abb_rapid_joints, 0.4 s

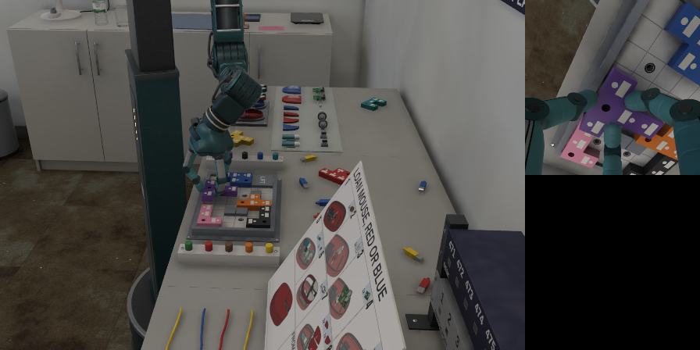R joints 98 15 86 -41 -106 -88, -44 -354 54, 0 0 -100, 94 -35 -1, 31, tips 0 -26 152, 20 11 151, -20 11 151. Torso joints 756. Base. Camera -278 -1464 687, 27 84 -47, 95 -30 0
MoveAbsJ [98.5,14.7,86.2,-41.2,-106.2,-88.1], vmax, fine, tool0;
g_MoveTo 30.9;
Set_thumb [0.0,-25.7,151.8];
Set_index [19.7,11.4,151.4];
Set_middle [-19.7,11.4,151.1];
Set_torso [756.1];
Set_base [0.0,0.0,0.0];

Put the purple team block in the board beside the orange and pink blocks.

MoveAbsJ [98.7,14.8,85.9,-40.7,-105.9,-88.0], vmax, fine, tool0;
g_MoveTo 16.1;
Set_thumb [0.0,-15.9,147.9];
Set_index [17.2,4.4,149.4];
Set_middle [-16.8,3.4,149.4];
